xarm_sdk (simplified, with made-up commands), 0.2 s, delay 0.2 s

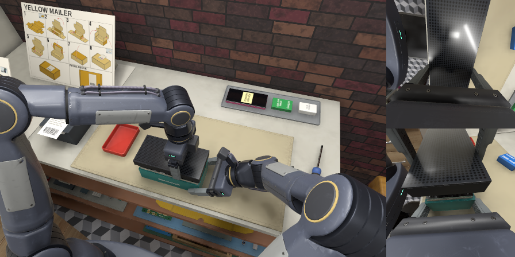R 410 -34 825, -4 82 -57, 100 5 0, 90. L 407 7 905, 0 0 -100, 100 5 0, 96. Base. Camera 69 -184 1542, 56 25 -79, 37 -93 -4
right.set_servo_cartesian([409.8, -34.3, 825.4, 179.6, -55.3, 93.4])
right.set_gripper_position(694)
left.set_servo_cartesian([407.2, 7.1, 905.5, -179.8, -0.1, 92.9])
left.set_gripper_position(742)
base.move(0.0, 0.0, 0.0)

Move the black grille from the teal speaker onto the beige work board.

right.set_servo_cartesian([409.8, -34.3, 824.7, 179.7, -55.2, 93.3])
right.set_gripper_position(617)
left.set_servo_cartesian([407.2, 7.0, 911.8, -179.9, -0.1, 92.9])
left.set_gripper_position(665)
